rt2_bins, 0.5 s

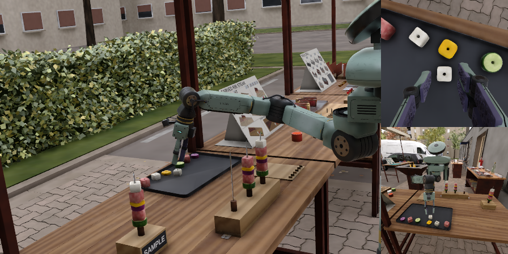R 870 81 897, 29 7 -96, 24 -97 0, 40. Base. Camera -79 1475 1437, 52 -82 -24, -86 -51 -9

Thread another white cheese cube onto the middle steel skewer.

0 128 129 96 128 128 124 169 128 128 128
